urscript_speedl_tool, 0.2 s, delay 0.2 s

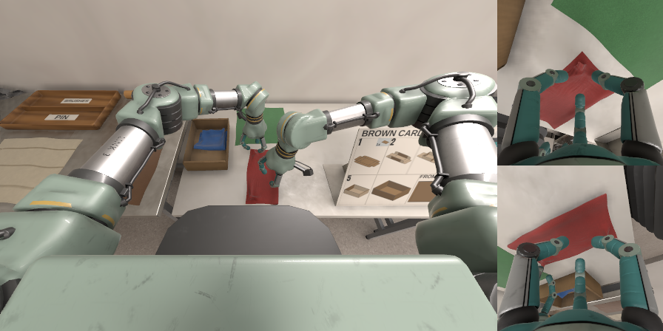R 84 523 295, -13 99 3, -86 -10 -50, 40, tips 0 -28 147, 24 14 146, -24 14 146. L 28 561 463, 4 100 -1, 34 0 94, 42, tips 0 29 147, 25 -15 146, -25 -15 146. Base. Head 0 57. Camera 1422, 0 84 54, 100 0 0

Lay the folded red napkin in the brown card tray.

speedl(in_tool([0.000, -0.002, 0.000, 0.00, 0.00, 0.00]), a=5) # right
rq_move(183) # right
set_thumb([0.000, 0.000, 0.000]) # right
set_index([0.000, 0.000, 0.000]) # right
set_middle([0.000, 0.000, 0.000]) # right
speedl(in_tool([0.004, 0.004, 0.058, 0.01, 0.02, 0.00]), a=5) # left
rq_move(180) # left
set_thumb([0.000, 0.000, 0.000]) # left
set_index([0.000, 0.000, 0.000]) # left
set_middle([0.000, 0.000, 0.000]) # left
set_base([0.000, 0.000, 0.00])
set_head([0.00, 0.00])
